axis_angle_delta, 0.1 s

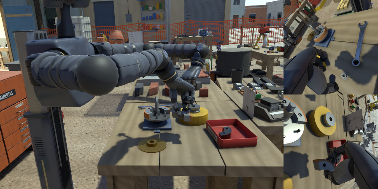R 527 -118 105, 17 -34 -93, 63 76 -16, 19, tips 15 28 124, 23 63 125, 7 62 125, -10 41 57, -21 41 52. L 555 215 85, 0 0 -100, 58 81 0, 15, tips 17 -26 106, 17 -68 107, 6 -44 74, -10 -41 66, -21 -38 59. Base. Camera 509 -911 415, -16 94 -29, 99 15 -5

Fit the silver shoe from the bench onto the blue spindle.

right position: -0.8 0.8 0.8; rotation: 0.00 0.00 -1.00 13.0; gripper: 0.4; thumb: 0.1 1.8 -0.6; index: -0.2 -1.0 -0.3; middle: -0.1 -0.9 -0.4; ring: -0.1 0.0 -0.1; little: 0.0 0.0 0.0
left position: 0.0 0.0 0.0; rotation: -0.67 -0.72 0.17 0.1; gripper: 1.5; thumb: 0.0 -0.1 0.1; index: 0.0 0.0 0.0; middle: 0.0 0.0 0.0; ring: 0.0 0.0 0.0; little: 0.1 0.0 -0.1
base: 0.0 0.0 0.0
